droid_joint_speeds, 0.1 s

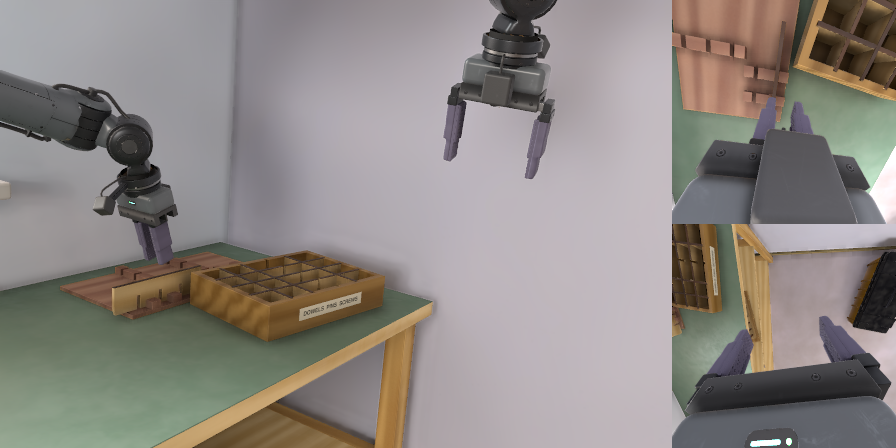R joints 80 22 -88 89 -74 -11 -60, 520 -38 336, 12 19 -97, 56 -82 -9, 94. L joints -35 6 30 109 -38 -56 40, 237 442 99, 27 12 -96, 40 -92 0, 24. Torso joints 756. Base. Camera -81 -644 420, 52 83 -22, 86 -51 8

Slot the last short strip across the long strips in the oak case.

[0.00, 0.00, 0.00, 0.01, 0.00, 0.00, 0.01, 0.00, -0.16, -0.03, 0.05, -0.03, 0.06, 0.16, -0.07, 0.74, 0.000, 0.000, 0.000, 0.00]
